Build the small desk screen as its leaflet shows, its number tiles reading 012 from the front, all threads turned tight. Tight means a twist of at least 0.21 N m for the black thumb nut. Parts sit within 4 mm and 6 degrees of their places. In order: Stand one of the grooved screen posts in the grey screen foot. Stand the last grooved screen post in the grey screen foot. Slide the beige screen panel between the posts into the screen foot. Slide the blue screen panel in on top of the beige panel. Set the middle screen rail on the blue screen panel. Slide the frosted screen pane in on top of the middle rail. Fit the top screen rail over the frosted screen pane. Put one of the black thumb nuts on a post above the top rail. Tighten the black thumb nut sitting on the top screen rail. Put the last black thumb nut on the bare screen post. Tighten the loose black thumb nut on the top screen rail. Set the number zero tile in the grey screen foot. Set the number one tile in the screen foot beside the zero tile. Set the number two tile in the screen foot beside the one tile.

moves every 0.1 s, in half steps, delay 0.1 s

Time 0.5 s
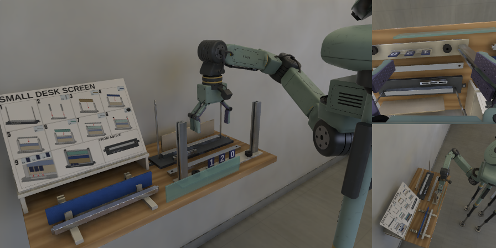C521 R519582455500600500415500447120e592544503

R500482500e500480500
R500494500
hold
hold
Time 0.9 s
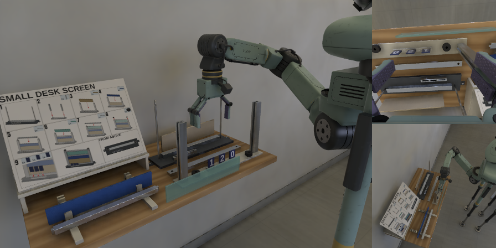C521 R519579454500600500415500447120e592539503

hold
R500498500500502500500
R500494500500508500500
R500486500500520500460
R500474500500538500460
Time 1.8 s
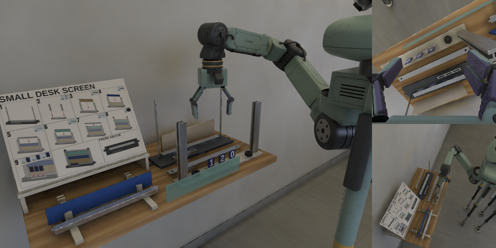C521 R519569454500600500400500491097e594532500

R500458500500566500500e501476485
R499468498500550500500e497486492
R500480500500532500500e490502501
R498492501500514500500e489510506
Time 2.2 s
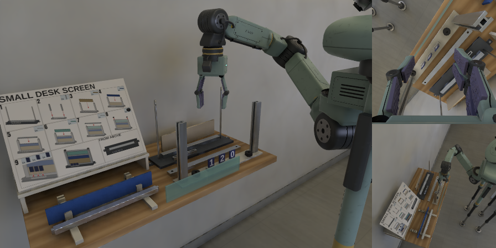C521 R519561454500600500406500534062e593528498

hold
hold
hold
B499502501
B497509503
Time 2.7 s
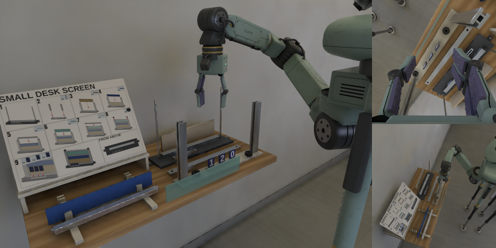C521 R519561454500600500407500537061e592530499

R500500500 B495518507
B492527510
B490533513
B488536513
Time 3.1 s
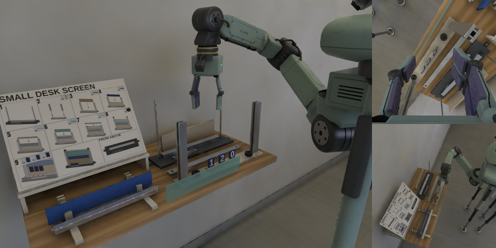C521 R513561447500600500406500535061e585530493

B488536513
B489533512
B492528511
B494520508
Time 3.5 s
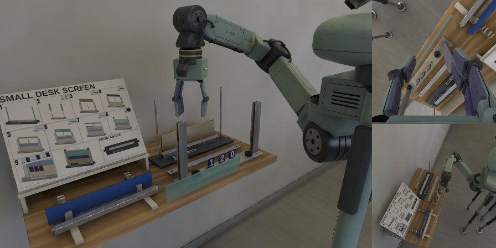C521 R500561430500600500405500532061e571530479

B497510504
hold
hold
hold
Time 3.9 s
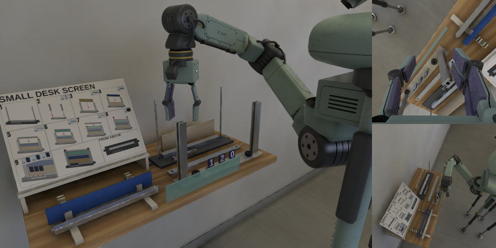C521 R496561424500600500405500530061e565530473

hold
hold
hold
R501500502500510500500
R500500506500522500500
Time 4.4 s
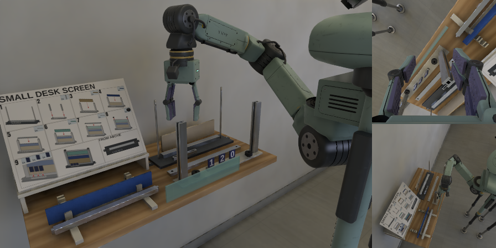C521 R496561424500600500405500530061e566530474

R502498512500544500500
R501496516500562500500e513496500
R503496520500576500500e508506506
R502498525500588500500e511508507
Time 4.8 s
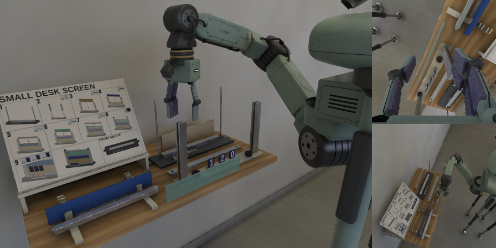C521 R496560427500600500417500556061e568527473

R503498527501594504500e520498504
R502500525501594510500e527500506
R501502523504590520500e534510512
R499506523508586531500e546508510
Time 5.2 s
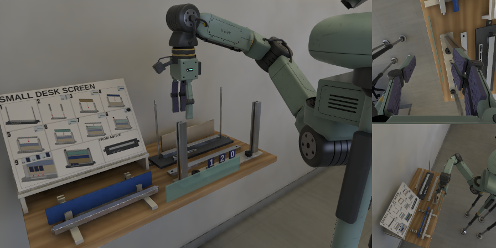C521 R496560432497600501468498595061e572528474

R500508525514582542500e552510512
R500508525520576548500e549508509
R499510523521576550500e534510508
R501510523520572548500e514506504
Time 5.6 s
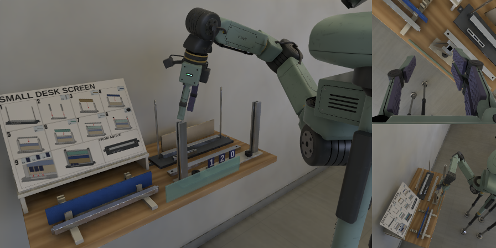C521 R496562437474595518529489595061e582530477

R501510521520568546500e502498499
R500508519518558540500e498480488
R501506515512544530500
R501502508508528518500
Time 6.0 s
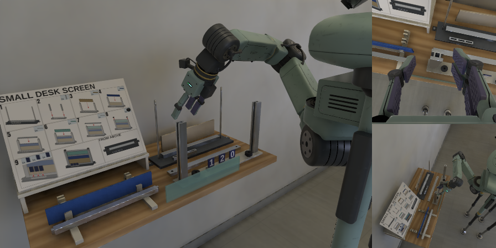C521 R496564441461579546572495569061e583529476

R501500504503514508500
R501500502501504502500
R500500500500500500500
hold
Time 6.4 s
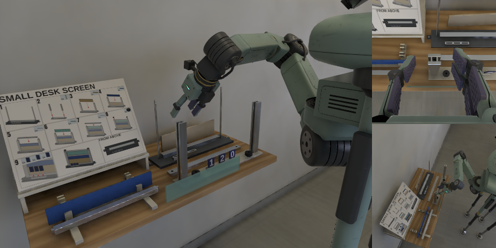C521 R496564443461574554581500559061e583526474

hold
R499510503e494512508
R498522507500500500482e490524514
R493542511e491526516
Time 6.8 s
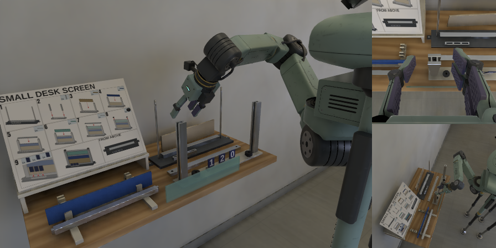C521 R496565443460574554581500559061e583527474

R490556514e494524515
R489568516e494526515
R489570516
R490560514
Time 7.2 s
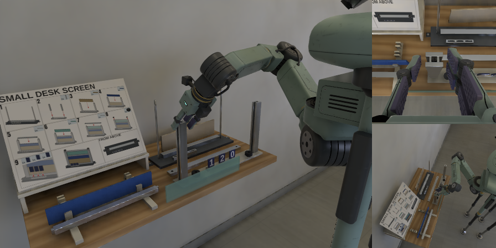C521 R494577446461574554581500559043e581532478

R493548511
R496532508
R497520505
hold
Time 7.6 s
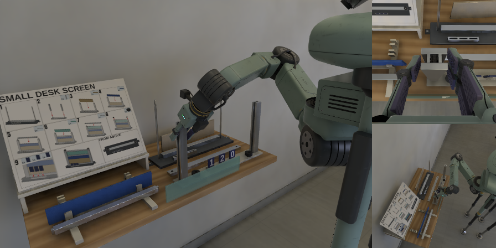C521 R493586448460574554581500559043e580536479

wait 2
R500500500
R500500500500500500460
R500500500500500500460
R500500500500500500460
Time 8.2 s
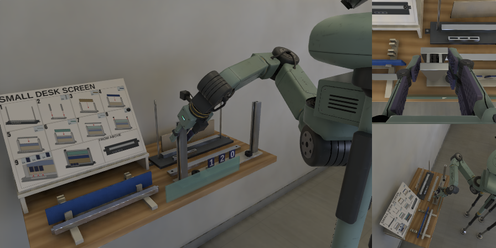C521 R493587448460574554581500559043e580536479

R500500500500500500460
hold
hold
hold
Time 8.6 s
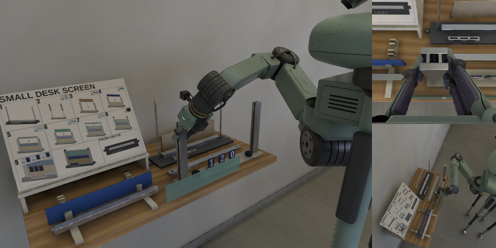C521 R493587448460574554581500559027e580536479

hold
R500498500
R500490500
R500478500
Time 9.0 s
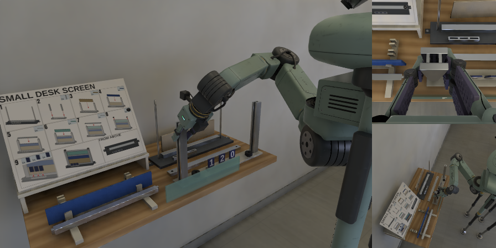C521 R493587448460574554581500559027e580536479

R500458500
R500438500
R497420505
R493410511
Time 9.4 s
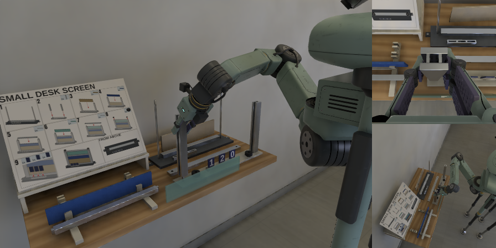C521 R493579448461574554581500559027e581534478

R487406523
R480408536
R474408549e499486492
R470410554
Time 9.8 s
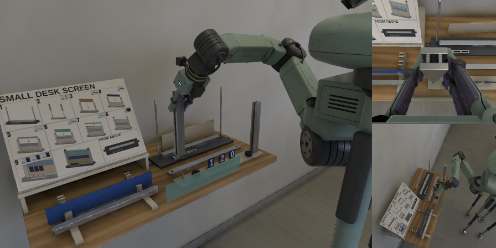C521 R490560453461575554581500559027e583529476

R466412558
R465406560e484484489
R467408559e463502497
R467412559e459500497
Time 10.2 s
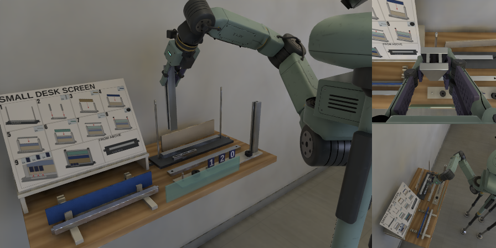C521 R483541464461575554581500559027e581526474

R463424561
R461432561
R461454561
R459472562e463508497
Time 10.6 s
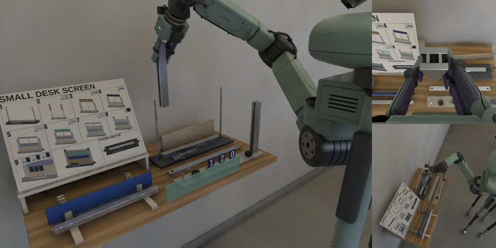C521 R476525477461575553581500559027e573524471

R465490552e458524508
R472504537e469524508
R484508520
R492506509
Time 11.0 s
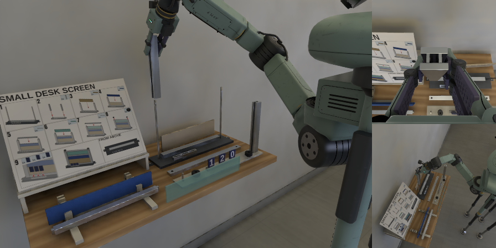C521 R468522487461575554581500559027e565526471

hold
R500502500
hold
hold
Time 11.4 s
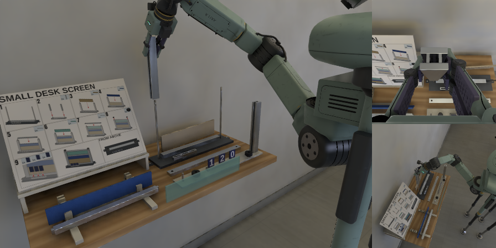C521 R467522489460574554581500559027e565527472

hold
R499502498
R499506498500498500500
R500508500
R503510501
